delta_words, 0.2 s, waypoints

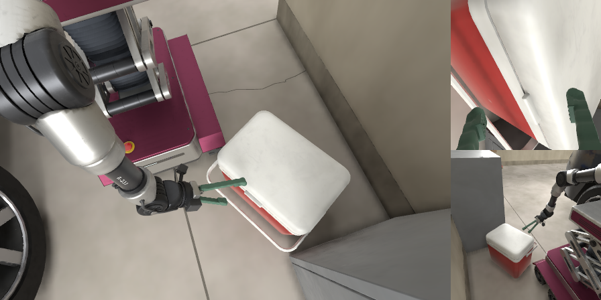R -36 744 144, 74 66 15, 56 -72 41, 96. Camera 1076, -7 93 35, 100 8 0

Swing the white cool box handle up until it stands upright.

R left 40 down 12 away 9 tipaway 2 cw 2 tipleft 5 close 40
